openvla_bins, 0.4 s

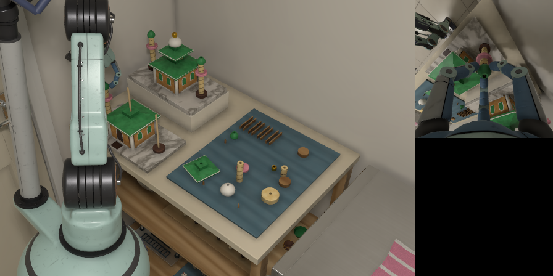R -334 -172 1701, 0 74 67, 35 -63 69, 25, tips 0 -19 147, 18 11 147, -19 11 147. Base. Camera 1180, 0 -74 -67

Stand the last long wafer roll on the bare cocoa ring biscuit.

157 110 112 128 127 127 70 128 122 128 132 130 128 126 130 128 128 128 128
